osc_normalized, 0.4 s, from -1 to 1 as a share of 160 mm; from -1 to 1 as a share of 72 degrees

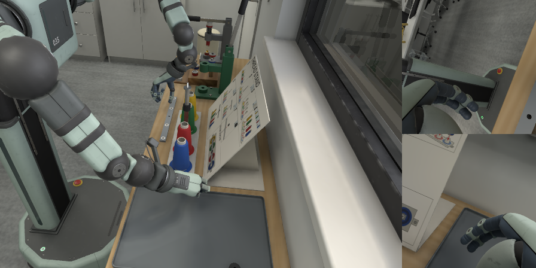R 542 -276 840, 11 50 -86, 99 -10 7, 39, tips 12 14 104, 20 65 105, 5 65 105, -8 34 55. L 403 118 856, 6 -23 -97, 97 -23 12, 33, tips 13 -17 104, 20 -62 105, 5 -63 105, -8 -34 56. Base. Camera 558 -787 1430, -1 78 -62, 100 6 7

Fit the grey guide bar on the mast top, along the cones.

[0.000, -0.002, -0.001, 0.000, 0.000, 0.000, 0.05, 0.000, 0.000, 0.000, 0.000, 0.000, 0.000, 0.000, 0.000, 0.000, 0.000, 0.000, 0.000, 0.052, -0.017, -0.186, 0.148, 0.016, 0.169, 0.16, 0.000, 0.000, 0.000, 0.000, 0.000, 0.000, 0.000, 0.000, 0.000, 0.000, 0.000, 0.000, 0.000, 0.000, 0.000]
